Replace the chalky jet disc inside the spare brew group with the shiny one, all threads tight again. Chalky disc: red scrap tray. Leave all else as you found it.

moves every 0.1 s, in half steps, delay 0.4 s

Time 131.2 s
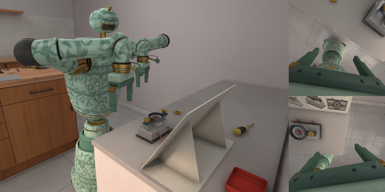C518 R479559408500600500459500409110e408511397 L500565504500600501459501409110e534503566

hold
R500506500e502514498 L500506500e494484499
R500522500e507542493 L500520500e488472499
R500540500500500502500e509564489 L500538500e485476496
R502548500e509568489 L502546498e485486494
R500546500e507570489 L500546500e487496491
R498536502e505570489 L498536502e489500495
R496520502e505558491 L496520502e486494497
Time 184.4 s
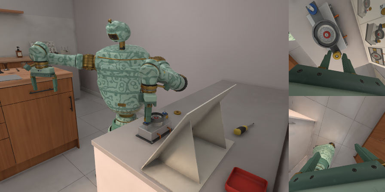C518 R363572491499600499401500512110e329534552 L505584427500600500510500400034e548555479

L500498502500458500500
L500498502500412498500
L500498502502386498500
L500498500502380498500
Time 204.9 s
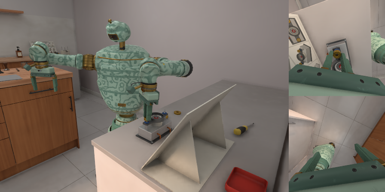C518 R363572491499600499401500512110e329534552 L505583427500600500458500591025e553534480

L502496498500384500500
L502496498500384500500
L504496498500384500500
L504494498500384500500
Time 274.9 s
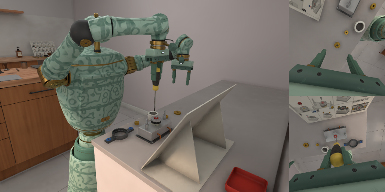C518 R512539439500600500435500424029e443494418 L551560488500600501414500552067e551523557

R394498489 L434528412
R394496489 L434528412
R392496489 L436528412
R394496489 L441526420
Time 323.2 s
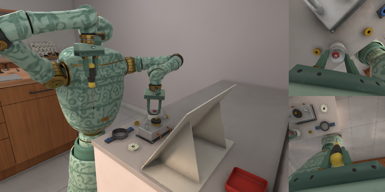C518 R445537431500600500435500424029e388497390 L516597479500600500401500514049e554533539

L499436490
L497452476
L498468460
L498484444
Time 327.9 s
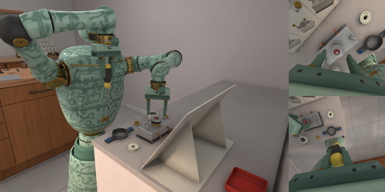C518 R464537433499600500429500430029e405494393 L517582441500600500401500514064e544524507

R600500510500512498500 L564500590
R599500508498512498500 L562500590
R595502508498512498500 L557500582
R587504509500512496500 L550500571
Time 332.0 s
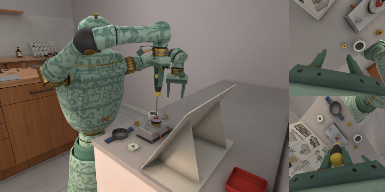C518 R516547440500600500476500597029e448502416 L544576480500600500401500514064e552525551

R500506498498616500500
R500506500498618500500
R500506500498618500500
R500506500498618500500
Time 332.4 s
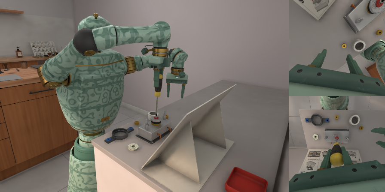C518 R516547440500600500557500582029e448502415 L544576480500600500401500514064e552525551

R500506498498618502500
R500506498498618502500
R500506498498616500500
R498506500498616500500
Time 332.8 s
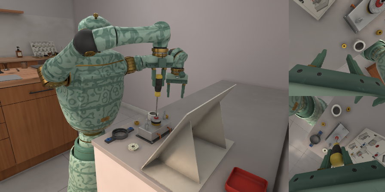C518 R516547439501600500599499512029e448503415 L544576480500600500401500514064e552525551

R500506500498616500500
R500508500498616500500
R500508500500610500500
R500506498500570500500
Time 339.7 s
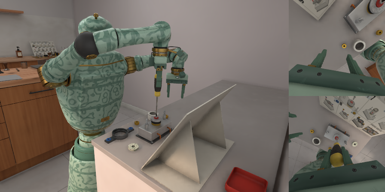C518 R516547439500600500500500400029e449505414 L544576480500600500401500514064e552525551

R498498500500382500500
R498498502500384500500
R500498500500384500500
R500498500502386500500
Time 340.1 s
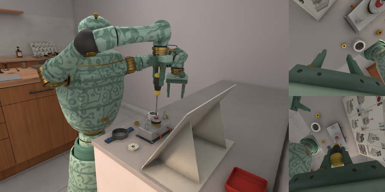C518 R516546439500600500568500426029e449503415 L544576480500600500401500514064e552525551

R498500500502386500500
R498500500500386500500
R498498502500384500500
R498498502502382500500
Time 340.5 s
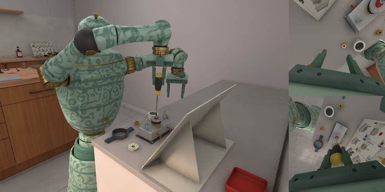C518 R516546439500600499600500504029e449502416 L544576480500600500401500514064e552525551

R498498500502382500500
R498498500500384498500
R498498500500384498500
R498500500502384500500
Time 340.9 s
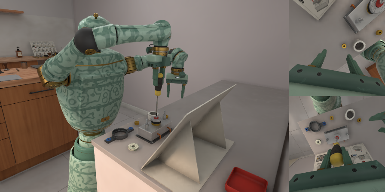C518 R516546439500600499563501577029e448501416 L544576480500600500401500514064e552525551

R498500500502384502500
R500500500500382500500
R500498500500382500500
R498498500500384500500
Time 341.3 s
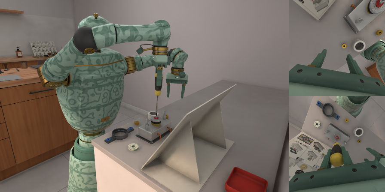C518 R516546439501600499483501599029e448500416 L544576480500600500401500514064e552525551

R498500500500392500500
R498506500500432500500
R498512500500474500500
R500512502
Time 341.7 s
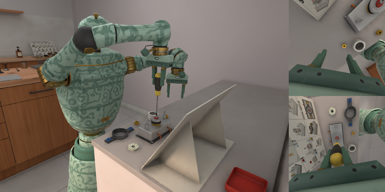C518 R516546439500600500414500551029e448500416 L544576480500600500401500514064e552525551

R500508500500508500500
R500506500500548500500
R500508500498592500500
R500508500498614500500
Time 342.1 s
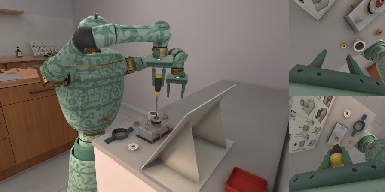C518 R516547439500600500400500502029e448501416 L544576480500600500401500514064e552525551

R500508500498616500500
R500508500498618500500
R500508500498618500500
R500508500498618500500
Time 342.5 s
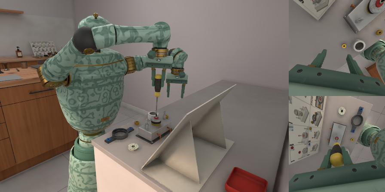C518 R516548439500600500406500535029e448501416 L544576480500600500401500514064e552525551

R500508500498618500500e501512492
R500508500498618500500
R500508498500620500500
R500508498500620500500
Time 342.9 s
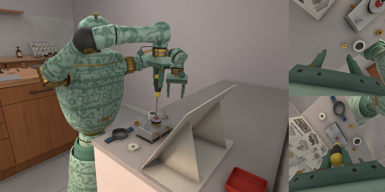C518 R516548439500600500464500593029e448501416 L544576480500600500401500514064e552525551

R502508500498618500500
R502508500498618502500
R500508500498618500500
R500508500498618500500
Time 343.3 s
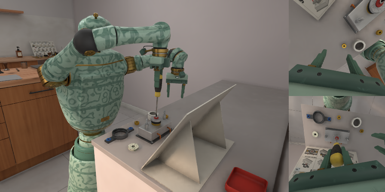C518 R516548439500600500547500588029e448502415 L544576480500600500401500514064e552525551

R500508498498616500500
R500508498498618500500
R500508498498618500500
R500508498498618500500
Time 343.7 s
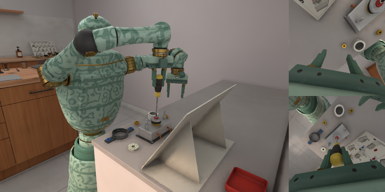C518 R516548439500600500598500522029e449503415 L544576480500600500401500514064e552525551

R500508498498618502500
R500508498498616500500
R498508500498608500500
R498508498500572500500
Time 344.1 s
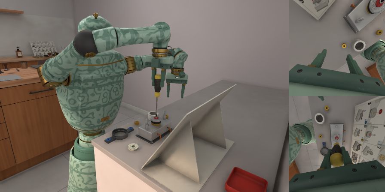C518 R516548439501600500581500441029e449504414 L544576480500600500401500514064e552525551

R500508498500528502500
hold
hold
R498496500
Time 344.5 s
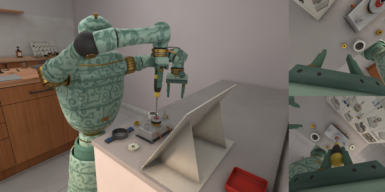C518 R516548439501600500510500401029e449505414 L544576480500600500401500514064e552525551

R498488500500492500500
R498486500500454500500
R498492502500410500500
R500496502500388500500
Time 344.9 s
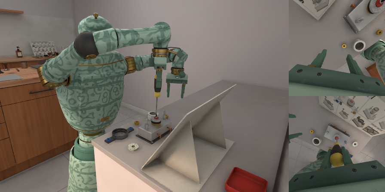C518 R516548439500600500498500400029e449505414 L544576480500600500401500514064e552525551

R500500500500384500500
R500500500500384500500
R498498502500384498500
R498498502500386498500
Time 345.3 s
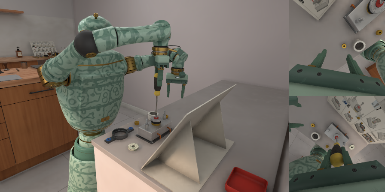C518 R516546439500600500532500405029e449503415 L544576480500600500401500514064e552525551

R498498500500384500500
R500498500500384502500
R500498502500384500500
R498500502502382500500
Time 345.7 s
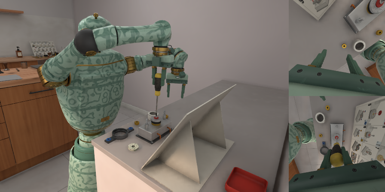C518 R516546439500600500592500461029e449502415 L544576480500600500401500514064e552525551

R498500500502386500500
R498498500502384500500
R498498500500384500500
R498498500500382500500
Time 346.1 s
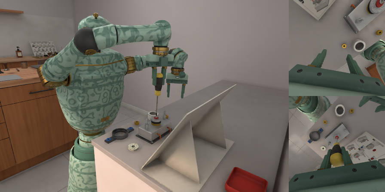C518 R516546439500600499589500545029e448501416 L544576480500600500401500514064e552525551

R498498500500386500500
R498498500502386500500
R498498500502384500500
R500498500502384500500
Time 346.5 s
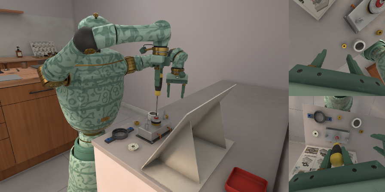C518 R516546439500600500525500597029e448501416 L544576480500600500401500514064e552525551

R500500500500384500500
R498500500500384500500
R498500500500394500500
R498504500500432500500
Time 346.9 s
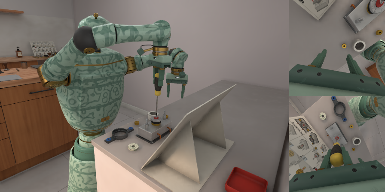C518 R516546439500600500443500582029e448500416 L544576480500600500401500514064e552525551

R498512502500474500500
R498512502
R500508500500508500500
R500506500500548500500
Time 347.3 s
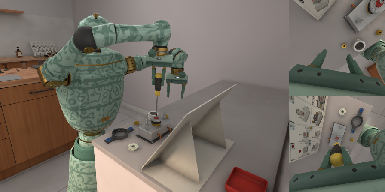C518 R516546439500600500401500514029e448500416 L544576480500600500401500514064e552525551

R500506500500590500500
R500508500500612500500
R500508500498616500500
R500508500498618500500e503512494
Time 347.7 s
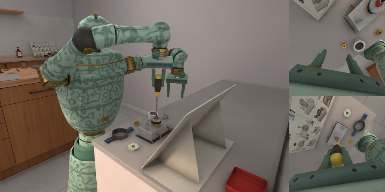C518 R516548439500600500400500504029e448501416 L544576480500600500401500514064e552525551

R500508500498620500500
R500508500500618500500
R500508500500618500500
R500508500498618500500
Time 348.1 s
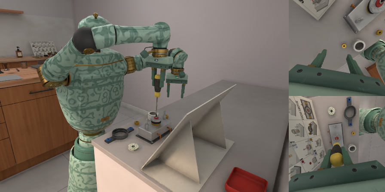C518 R516548439500600500428500569029e448501416 L544576480500600500401500514064e552525551

R502508500498618500500
R502508500498618500500
R500508498498616500500
R500508498498618500500
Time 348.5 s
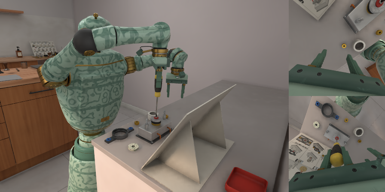C518 R516548439500600500506500600029e448502415 L544576480500600500401500514064e552525551

R500508498498618500500
R500508498498618500500
R500508498498620500500
R500508498498618502500
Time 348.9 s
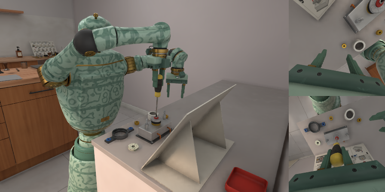C518 R516548440500600500579500561029e448503415 L544576480500600500401500514064e552525551

R500508498498618502500
R500508498498620500500
R500508498498618500500
R500508498498618500500
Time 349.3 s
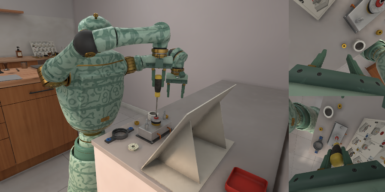C518 R516548439501600500598499480029e449504414 L544576480500600500401500514064e552525551

R500508498498610502500
R500508500500570500500
R498508500
R498508500500506500500
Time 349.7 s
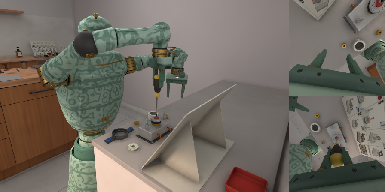C518 R516548439501600500549500413029e449504414 L544576480500600500401500514064e552525551

hold
R500506500
R500496500
R500488500500492502500
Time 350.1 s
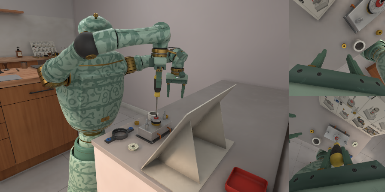C518 R516548439501600500499500400029e449505413 L544576480500600500401500514064e552525551

R500486500500454500500
R498492502500410500500
R498496500500388500500
R500498500500384500500
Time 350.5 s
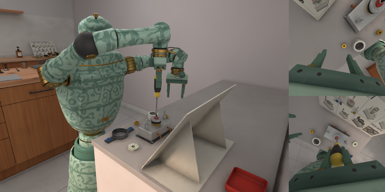C518 R516548439500600500498500400029e449505413 L544576480500600500401500514064e552526551

R500500502500384500500
R498500502500386500500
R498498500500386500500
R498498500502386500500
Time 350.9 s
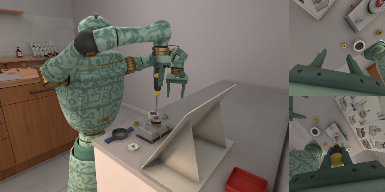C518 R516546439500600500551500414029e449503415 L544576480500600500401500514064e552525551

R500498500502384500500
R500498500500384500500
R498498502500384500500
R498500502502386500500
